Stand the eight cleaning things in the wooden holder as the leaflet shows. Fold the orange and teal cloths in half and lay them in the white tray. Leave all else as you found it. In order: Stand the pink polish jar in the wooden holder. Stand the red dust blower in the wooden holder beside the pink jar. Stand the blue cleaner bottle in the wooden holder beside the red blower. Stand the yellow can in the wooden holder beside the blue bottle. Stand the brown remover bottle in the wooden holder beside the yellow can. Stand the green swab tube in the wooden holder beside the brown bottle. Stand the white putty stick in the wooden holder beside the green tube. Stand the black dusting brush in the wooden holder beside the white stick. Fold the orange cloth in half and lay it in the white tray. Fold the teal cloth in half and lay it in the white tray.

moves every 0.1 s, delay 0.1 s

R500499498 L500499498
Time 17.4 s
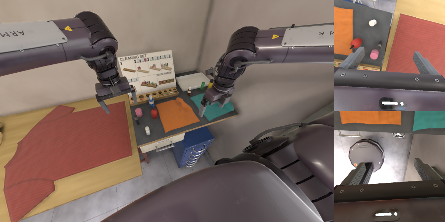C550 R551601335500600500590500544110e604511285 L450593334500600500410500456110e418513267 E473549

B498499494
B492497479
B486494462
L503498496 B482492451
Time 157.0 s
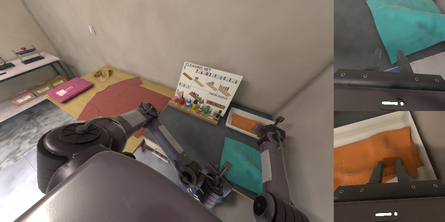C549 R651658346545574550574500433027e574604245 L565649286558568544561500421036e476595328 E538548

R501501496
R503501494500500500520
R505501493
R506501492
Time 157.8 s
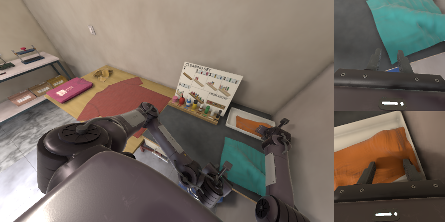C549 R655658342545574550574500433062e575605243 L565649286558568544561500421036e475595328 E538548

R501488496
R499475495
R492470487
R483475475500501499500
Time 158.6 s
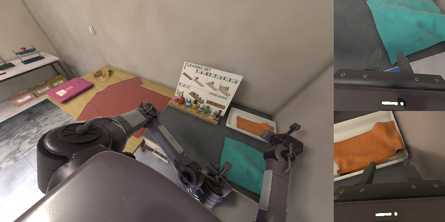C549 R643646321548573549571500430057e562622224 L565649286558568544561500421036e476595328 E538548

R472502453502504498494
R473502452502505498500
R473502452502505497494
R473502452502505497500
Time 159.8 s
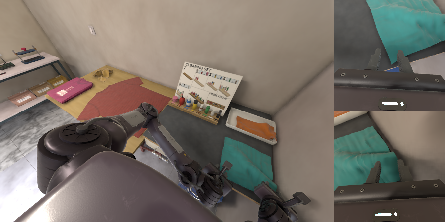C548 R615649267566562543555500416036e532620169 L566649287558568544561500421036e476595329 E538548

hold
hold
hold
hold
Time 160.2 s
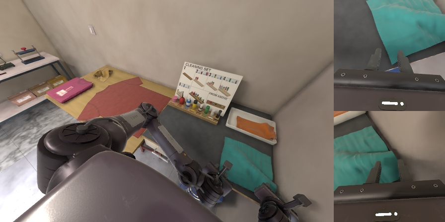C549 R615649266566562543555500416036e532620168 L565649287558568544561500421036e475595329 E538548

R498500500
R498500500
hold
hold
R504499512500499500500
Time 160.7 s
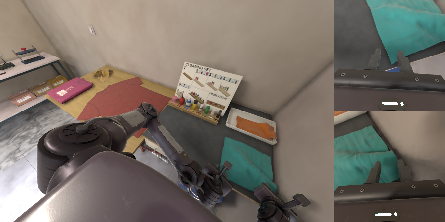C549 R614649267566562543555500416036e532620168 L565649287558568544561500421036e475595329 E538548

R510499527499496501500
R515500539498494502500
R518500546498493502500
R518499549498492502500
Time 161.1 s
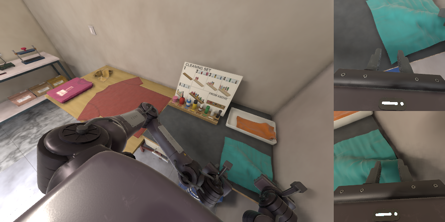C548 R620649280562564546560500420036e541626183 L566649287558568544561500421036e475595329 E538548

R518498548498492502500
R518498548498492502500
R518499548498492502500
R517499548499492502500
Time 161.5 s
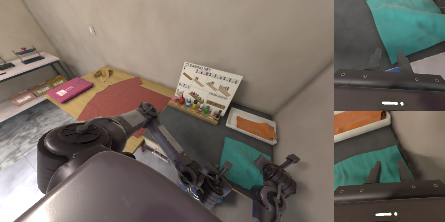C549 R629649302554567550569499428036e551628203 L565649287558568544561500421036e475595329 E538548

R518499548499493502500
R518499549498493502500
R518498548498492502500
R518498548498492502500
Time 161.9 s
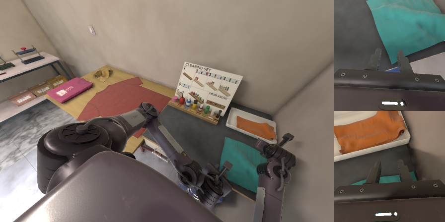C549 R636649321547570553576499435036e559624218 L565649286558568544561500421036e475595328 E538548

R518499548498492502500
R518500546499492501500
R516503542499493501500
R510511528499496501500
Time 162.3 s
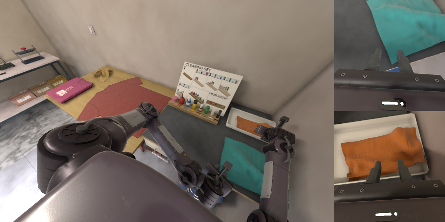C549 R646650344537573557584499446036e573608242 L565649286558568544561500421036e475595328 E538548

R504519513500498501500
R500521502
R498515499
R495507502
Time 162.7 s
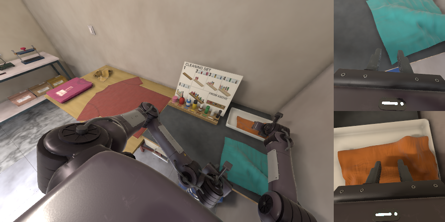C549 R648657351535574557586500448036e577602246 L565649286558568544561500421036e475595328 E538548

R491502506
R488501507
R488501507499500500497
R488501507499500500490
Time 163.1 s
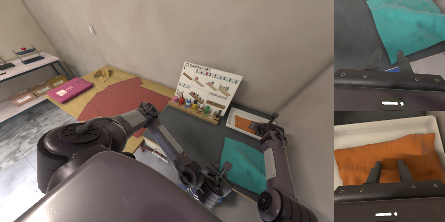C549 R646658353535574558585500448037e576601247 L565649286558568544561500421036e476595328 E538548

R488501507500500500490
R488501507500500500490
R490501506500500500506
R493501503
